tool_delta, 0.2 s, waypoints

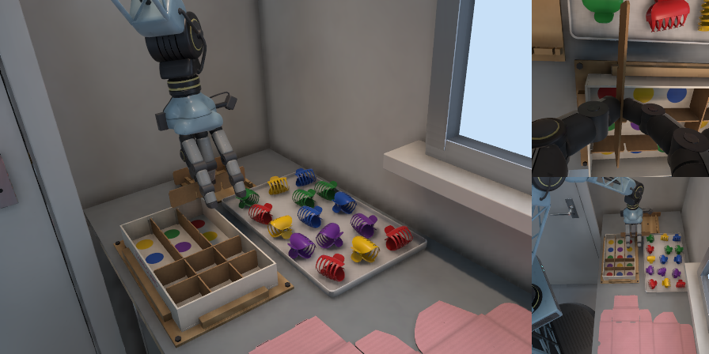R -160 418 825, 5 99 -9, 53 -10 -84, 0, tips 0 -11 175, 30 99 174, 0 8 177, -30 100 175. Base. Camera 527, -4 46 89, 100 8 0

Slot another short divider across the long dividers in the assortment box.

R417567512500499500501t500520489i500496501m500467480r500499501 B500500500
